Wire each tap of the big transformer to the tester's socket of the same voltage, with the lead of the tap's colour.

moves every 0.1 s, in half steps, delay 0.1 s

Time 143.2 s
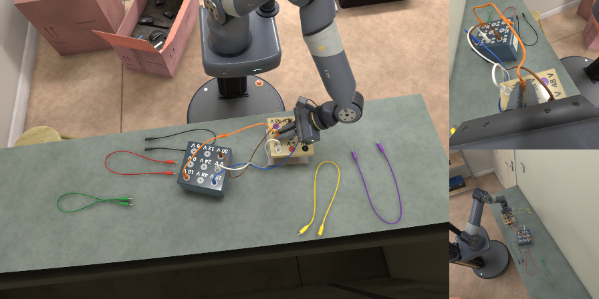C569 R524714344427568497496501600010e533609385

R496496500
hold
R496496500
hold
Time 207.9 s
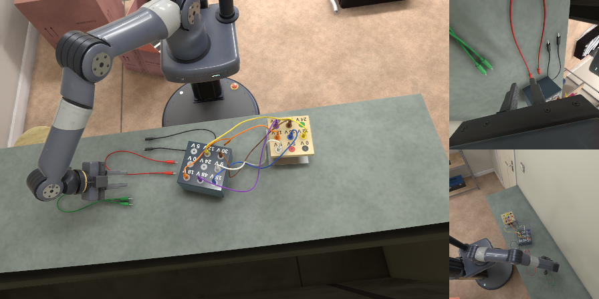C569 R402720311557578525504467594026e407635361

R441534460459500474500
R449538466463500480500
R472538479477500488500
R490536493489500495500
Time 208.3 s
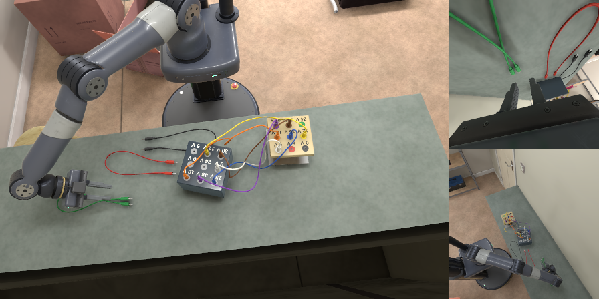C569 R389727302573568502501496600026e394657363

R499520497
hold
hold
hold
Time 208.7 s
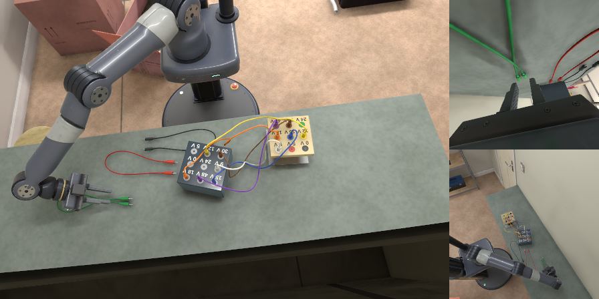C569 R387732301575567499501501600026e393665363

R501498503
hold
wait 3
R504498502
hold
